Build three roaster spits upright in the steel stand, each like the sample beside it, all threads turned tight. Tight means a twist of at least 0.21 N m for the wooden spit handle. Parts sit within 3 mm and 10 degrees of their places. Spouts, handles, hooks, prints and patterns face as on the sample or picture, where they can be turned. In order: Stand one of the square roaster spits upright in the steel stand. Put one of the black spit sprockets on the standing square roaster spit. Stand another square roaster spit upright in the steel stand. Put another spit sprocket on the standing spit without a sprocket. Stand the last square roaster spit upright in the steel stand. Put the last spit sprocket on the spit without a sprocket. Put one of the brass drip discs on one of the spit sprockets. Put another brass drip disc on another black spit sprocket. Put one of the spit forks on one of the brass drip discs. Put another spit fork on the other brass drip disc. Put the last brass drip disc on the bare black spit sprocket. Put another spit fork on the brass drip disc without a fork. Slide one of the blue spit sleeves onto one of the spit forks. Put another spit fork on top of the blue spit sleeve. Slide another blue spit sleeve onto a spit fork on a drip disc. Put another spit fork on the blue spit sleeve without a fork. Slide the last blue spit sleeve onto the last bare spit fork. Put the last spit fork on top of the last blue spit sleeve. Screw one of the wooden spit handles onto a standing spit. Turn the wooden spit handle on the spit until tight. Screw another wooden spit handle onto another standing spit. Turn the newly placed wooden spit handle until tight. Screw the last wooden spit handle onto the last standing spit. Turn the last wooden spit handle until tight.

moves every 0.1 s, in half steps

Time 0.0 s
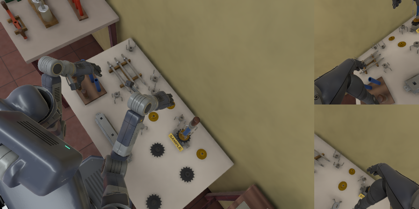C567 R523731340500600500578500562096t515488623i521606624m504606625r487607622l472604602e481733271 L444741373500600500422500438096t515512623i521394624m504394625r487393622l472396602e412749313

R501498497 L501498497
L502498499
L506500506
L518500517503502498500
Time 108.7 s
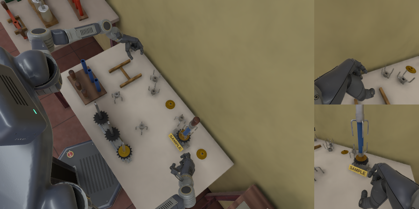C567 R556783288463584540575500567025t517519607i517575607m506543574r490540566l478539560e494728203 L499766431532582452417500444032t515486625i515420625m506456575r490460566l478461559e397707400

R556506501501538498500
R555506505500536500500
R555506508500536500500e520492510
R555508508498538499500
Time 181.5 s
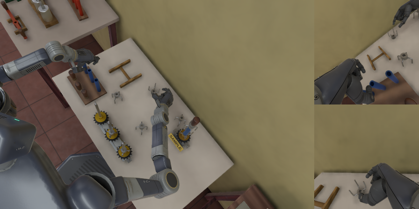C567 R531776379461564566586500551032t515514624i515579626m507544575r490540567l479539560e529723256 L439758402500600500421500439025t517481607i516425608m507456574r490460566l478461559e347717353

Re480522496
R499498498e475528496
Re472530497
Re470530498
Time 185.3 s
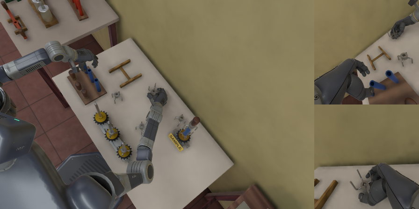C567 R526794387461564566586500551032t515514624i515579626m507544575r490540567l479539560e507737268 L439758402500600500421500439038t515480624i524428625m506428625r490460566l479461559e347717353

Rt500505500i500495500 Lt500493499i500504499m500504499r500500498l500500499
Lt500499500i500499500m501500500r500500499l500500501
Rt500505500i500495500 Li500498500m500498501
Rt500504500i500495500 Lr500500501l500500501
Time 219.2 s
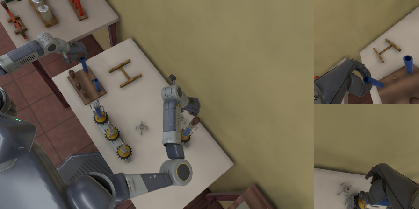C567 R564751344501600491599500515024t515520624i515574625m506544574r490540566l479540559e538706265 L427760415500600500422500438014t515468624i524440625m506438625r490459558l478459553e342710354

L516426478500506500500t502485495i498509497m500507497l500499498
L524428465500510500500t502484495i498510497r499499499e499464522
L532432456500512500500
L537434447500514500500r500499499
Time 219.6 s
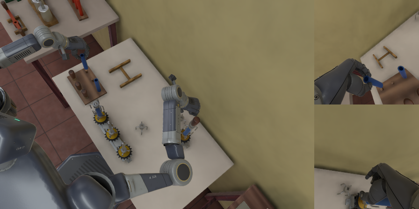C567 R564751344501600491599500515024t515520624i515574625m506544574r490540566l479540559e538706265 L432744409500600501418500443014t515468624i525440626m506438625r490458557l478458551e341703358

L542436442498516501500
L545438439500518500500
L547440433500520500500e521468531
L550442430500520500500e527464535
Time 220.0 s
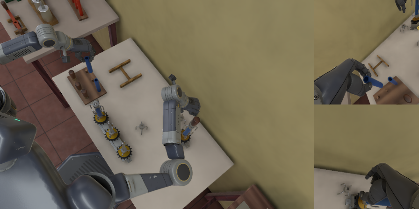C567 R564751344501600491599500515024t515520624i515574625m506544574r490540566l479540559e538706265 L442731395499600501411500455013t515468624i525440626m506438625r490458556l478458551e345697364

L553444425500522500500e534468537
L554444423497522499500e542468538
L554444421497522499500e549466538
L550446418500522500500e553468537
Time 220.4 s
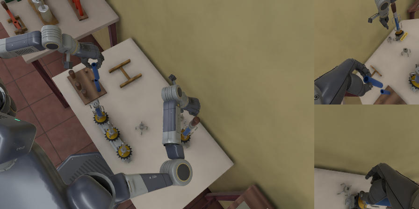C567 R564751344501600491599500515024t515520624i515574625m506544574r490540566l479540559e538706265 L454719379500600500405500470013t515468624i525440626m506438625r490458556l478458551e353689372

L547448415500522500500e558466535
L545450413500524500500e561464532
L541454408500524500500e565466529
L537458403499524498500t503484495i497511496r499499500e569468523
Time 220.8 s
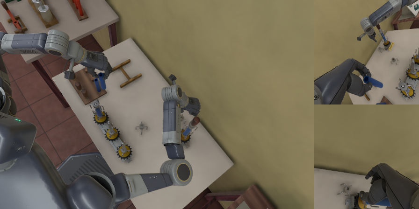C567 R564751344501600491599500515024t515520624i515574625m506544574r490540566l479540559e538706265 L464708360500600501401500488013t515468624i525440626m506438625r490458556l478458551e367681379

L529464399497524499500e567466518
L523470397498524501500
L514478398500524500500
L505484403500522500500
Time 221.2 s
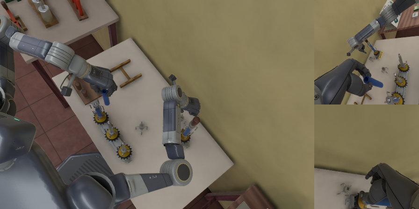C567 R564751343501600491599500515024t515520624i515574625m506544574r490540566l479540559e537705264 L469701337500600500400499506014t516468624i524440626m506438625r490457556l478458551e382674382

L500490424499516498500
L497496448499510498500e529486499
L497498473500506500500
L497498491
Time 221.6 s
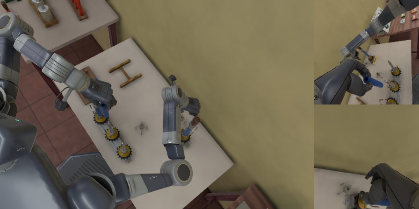C567 R564751343501600491599500515024t515520624i515574625m506544574r490540566l479540559e538706265 L469700325500600501401500515014t516468624i524440626m506438625r489457556l478458551e390670382

hold
hold
hold
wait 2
L498498501
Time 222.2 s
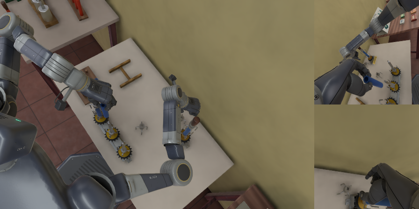C567 R564751343501600491599500515024t515520624i515574625m506544574r490540566l479540559e538706264 L469700325500600500401500515014t516468624i524440626m506438625r489457556l478458551e390670383

hold
hold
L497500499
hold
L501502491
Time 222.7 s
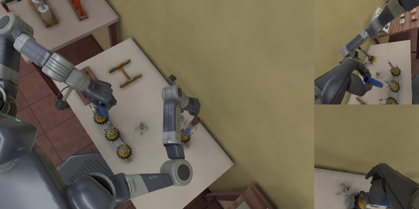C567 R564751343501600491599500515024t515520624i515574625m506544574r490540566l479540559e538706264 L469700326500600500401500515014t516468624i524440626m506438625r489457556l478458551e390671383

L505506477497500499500
L506512473
L506516475499500498500
L504520482499500498500t501485495i498512495m500506498
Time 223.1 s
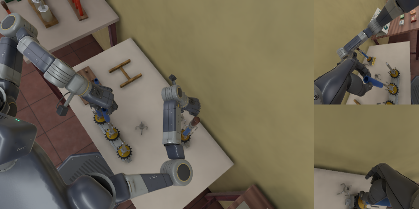C567 R564751343501600491599500515024t515520624i515574625m506544574r490540566l479540559e538706265 L471703321501600499401501515014t516468624i524440626m506438625r489457556l478458551e394671382

L499526492
L497528499
L497526499
L497526499
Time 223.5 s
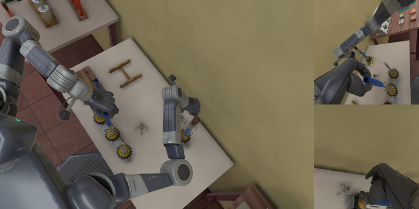C567 R564751343501600491599500515024t515520624i515574625m506544574r490540566l479540559e538706265 L471708320501600499401501515013t515469624i525441625m507439625r489457556l478458551e394675383

L499524498
L497520499e496506499
L496516499t504484495i497509497
hold
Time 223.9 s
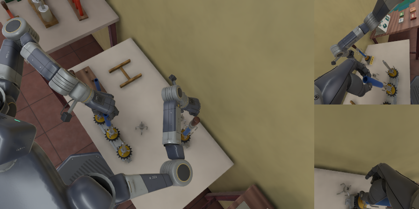C567 R564751343501600491599500515024t515520624i515574625m506544574r490540566l479540559e538705264 L471713320501600499401501515013t514469624i524442625m507439625r489457556l478458551e393676383

hold
hold
hold
L499516498
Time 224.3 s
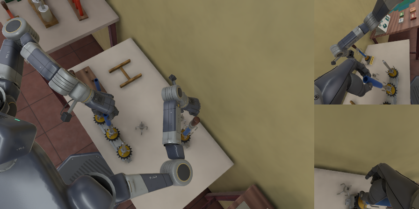C567 R564751343501600491599500515024t515520624i515574625m506544574r490540566l479540559e538706264 L471713320501600499401501515014t515469624i524441625m506439625r489457556l478458551e393676383

L500536500
L500556500
L497572499e487540498
L497580499e489542493
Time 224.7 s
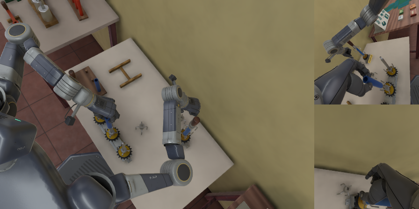C567 R564751343501600491599500515024t515520624i515574625m506544574r490540566l479540559e538706264 L471725320501600499401501515014t515469624i524441625m506439625r489457556l478458551e391683382

L497580499e487550492
L497570499e489542491
L497558499
L498542501
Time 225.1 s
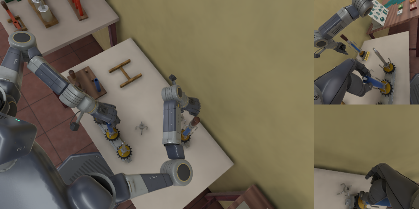C567 R564751343501600491599500515024t515520624i515574625m506544574r490540566l479540559e538706264 L471741320501600499401501515014t515469624i524441625m506439625r489457556l478458551e389693380

L497528499
L499512498
L499502498
hold
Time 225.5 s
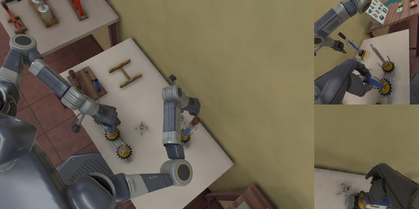C567 R564751343501600491599500515024t515520624i515574625m506544574r490540566l479540559e538706264 L471745320501600499401501515014t516469624i524441625m506439625r489457556l478458551e388696380

hold
R512512504 L497500499t501492498i499505498m500503499
R525528511 Lt499500500i500501500m500501500
R528548514 Lt500502500i500499500m500498500
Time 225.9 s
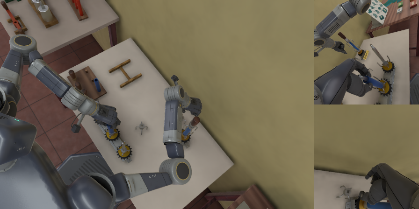C567 R568755345501600491599500515024t515520624i515574625m506544574r490540566l479540559e537706266 L471745320501600499401501515016t515470625i524440625m506438625r489457556l478458551e388696380

R523562513 Lt500502500i500497500m500497500
R500568506502498499500 Lt501503500i500496500m500496500
R474566498e485526499 L499496503t500507500i500490500m500492500r500501502l500501501
R464550493 L501486515t500509500i500487500m500490500r500500504l500500503
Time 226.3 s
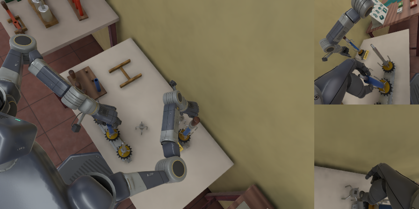C567 R566770346501600492599500516024t515520624i515574625m506544574r490540566l479540559e534711267 L471745321501600499401501515029t515476625i524433625m506431625r490458557l478459552e388695380

R468530492500498500500 L503476528i500490500r500501504l500501504
R481514494 L511464545500498500500i500496500r501503504l501503504
L521456556500496500500r501502504l501502505
L534454552500494500500r500502503e507458508
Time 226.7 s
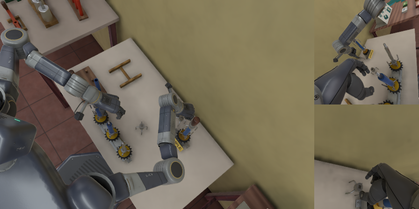C567 R563773346501600491599500517024t515520624i515574625m506544574r490540566l479540559e532714266 L475737332501600499401501513040t515481625i524426625m506426625r490460563l478461558e385689381

L544460542500490500500r500500502
R499498498 L534474539502486499500r500500502l500500501
L514486548502482499500
L491498566500480500500
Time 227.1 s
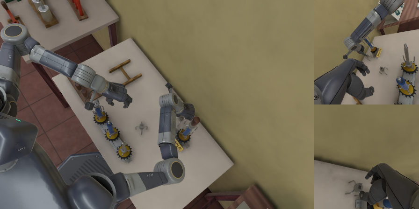C567 R563773346501600491599501517024t515520624i515574625m506544574r490540566l479540559e533714266 L481732342501600500400501502040t515481625i524426625m506426625r490460565l478461559e387684382

L472508585500476500500r500499501e441502494
L461512591500476500500e432500491
L457514591500478500500
L454516589500478500500
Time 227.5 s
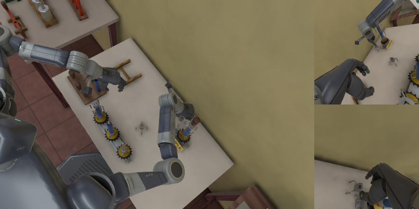C567 R563773346501600491599500517024t515520624i515574625m506544574r490540566l479540559e533714266 L473735363501600499401501484040t515481625i524426625m506426625r490460566l478461559e372685380

L452518588503478501500
L451518586503480501500e445504481
L451518586500480500500e453502480
L451518586500478500500e458506480
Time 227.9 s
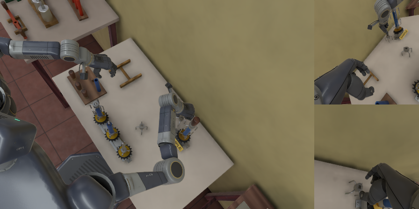C567 R563773346501600491599500517024t515520624i515574625m506544574r490540566l479540559e532714266 L462739383501600499405500468040t515481625i524426625m506426625r490459566l478461559e359687375

L449520587500478500500e466508482
L449518587500480500500e471510482
L450518584503480501500e478508486
L450518584503480501500e484506489
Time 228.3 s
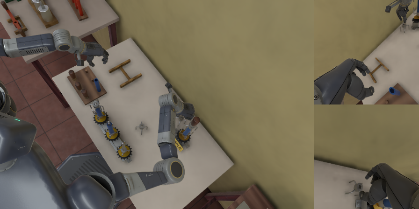C567 R563773346501600491599500517024t515520624i515574625m506544574r490540566l479540559e532714266 L451743402500600500411500454040t515481625i524426625m506426625r490459566l478461559e352688371

L450518584500480500500e489508491
L453516581500480500500e494510494
L457516573502482499500e499508498
L466512556503486501500
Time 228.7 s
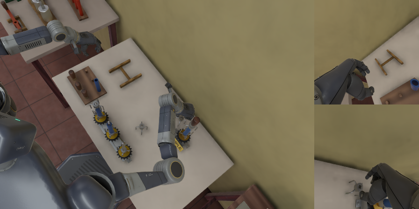C567 R563773346501600491599500517024t515520624i515574625m506544574r490540566l479540559e532714266 L441748420500600500419500441040t515481625i524426625m506426625r490459566l478461559e350690369

L477508537501490502500
L489502516
hold
hold
hold
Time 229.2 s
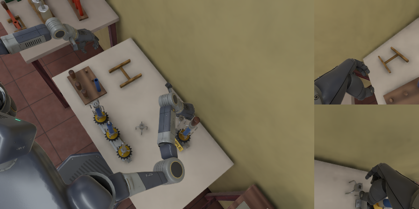C567 R563773346501600491599500517024t515520624i515574625m506544574r490540566l479540559e533714266 L439748423500600500421500439040t515481625i524426625m506426625r490459566l478461559e350691369

hold
L501496497
hold
hold
hold
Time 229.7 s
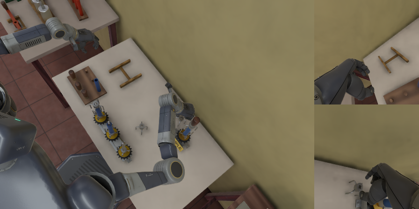C567 R563773346501600491599500517024t515520624i515574625m506544574r490540566l479540559e532714266 L439748423500600500421500439040t515481625i524426625m506426625r490459566l478461559e350690369

R499514496
R498528494
R498534494500502500500
R498532494
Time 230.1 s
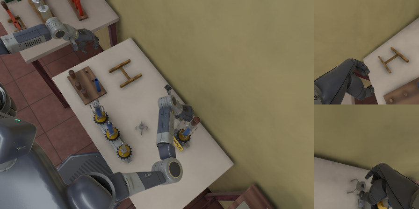C567 R563779345501600491599501516024t515520624i515574625m506544574r490540566l479540559e531716266 L439748423500600500421500439040t515481625i524426625m506426625r490459566l478461559e350690369

R498528494
R499520496
R499510498
hold
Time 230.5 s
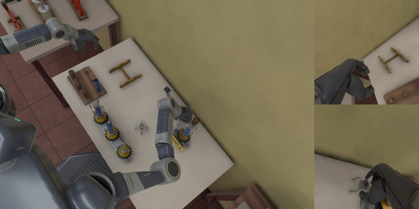C567 R563783345501600491599501516024t515520624i515574625m506544574r490540566l479540559e530718267 L439748423500600500421500439040t515481625i524426625m506426625r490459566l478461559e350690369

hold
Rt500504500i499496500
Rt500505500i499495500
Ri500495500
Rt500504500i500494500
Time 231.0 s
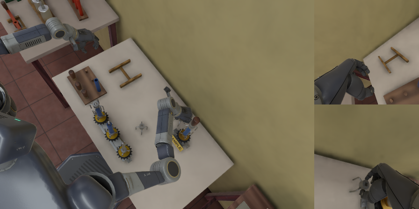C567 R563783345501600491599501516017t515524624i515569626m506544574r490540566l479540559e530718267 L439748423500600500421500439040t515481625i524426625m506426625r490459566l478461559e350690369

Rt500504500i500494500
Rt500504500i500494500
Rt500499500i500498500
Rt500506499i501492498m500500499r500500499
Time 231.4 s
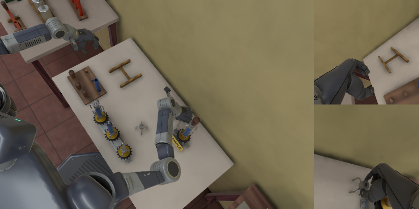C567 R563783345501600491599500516014t515525625i515566626m506544574r490540566l479540559e530718267 L439748423500600500421500439040t515481625i524426625m506426625r490459566l478461559e350690369

Rt501513497i502487496m500500497r500500497l500500498
Rt502518495i503483494
Rm500500497r500500497l501500497
Rt502518495i503483495m500500497r500500497
Rm500500497l501501498
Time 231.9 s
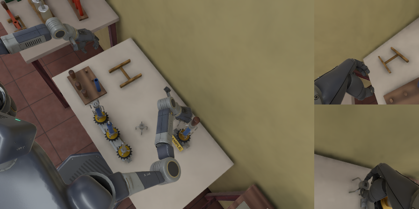C567 R563783345501600491599501516012t515527624i516564625m506544569r490540562l479540556e530718267 L439748423500600500421500439040t515481625i524426625m506426625r490459566l478461559e350690369

Rm500500497r500500497l500500498
R501496497
R499480496i502483494m500500497r500501497l500500498e508488499
R495460497502498499500
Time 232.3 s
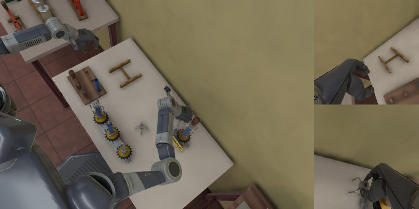C567 R562780345501600491599500517012t515527624i516564626m507544566r490541558l479540553e530717266 L439748424500600500421500439040t515481625i524426625m506426625r490459566l478461559e350690369

R485442499499492498500m500500497r500501498l500501498
R469432502500484500500
R454432503500478500500
R446436503500474500500m500501499r500501499l500501499e515482487
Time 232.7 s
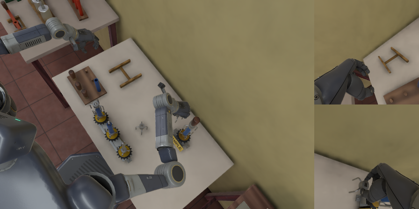C567 R555766346503600492596500530012t515527624i515564625m507544564r490541557l478541552e533714263 L439748423500600500421500439040t515481625i524426625m506426625r490459566l478461559e350690369

R440438503500470500500e515480489
R436442505500468500500e512484492 L501500497
R434446503498466501500r499501499e509486497
R432448504499466503500e509484501
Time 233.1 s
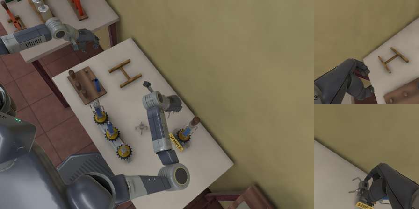C567 R540754347505600492585500553012t515527624i515564625m507545563r490542556l478542551e536711261 L439748423500600500421500439040t515481625i524426625m506426625r490459566l478461559e350690370

R430448505501466502500e508484504
R430448505500464500500e507482508
R428450505500464500500e506480513
R428450505500464500500e505480515
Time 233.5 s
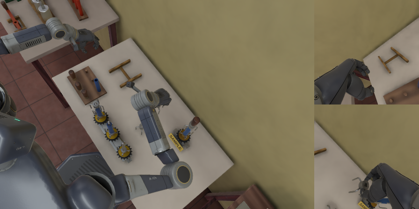C567 R525743349507600494568500574012t515527624i515564625m507545563r490543556l478542551e538707262 L439748423500600500421500439040t515481625i524426625m506426625r490459566l478461559e350690370

R426450506501462502500e503480520
R426450506501462502500e503478522
R425452504500464500500e501478527
R428450505500464500500e499476530
